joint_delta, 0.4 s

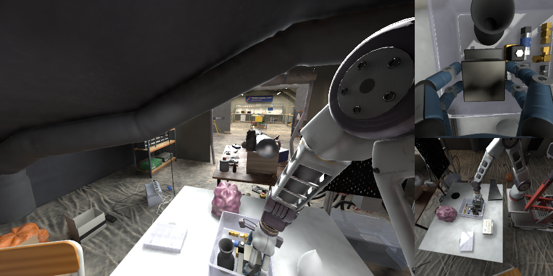R joints -11 25 125 30 29 -10, 749 150 810, 3 26 -97, 100 -9 1, 70, tips 19 -43 147, 18 42 147, -18 42 147, -18 -43 147. Torso joints 310. Base. Camera 332 212 1336, 95 23 -21, 24 -97 0

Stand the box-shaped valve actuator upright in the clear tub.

R500492499492508509505t500498499i500503500m500503500r500497500 B500500500
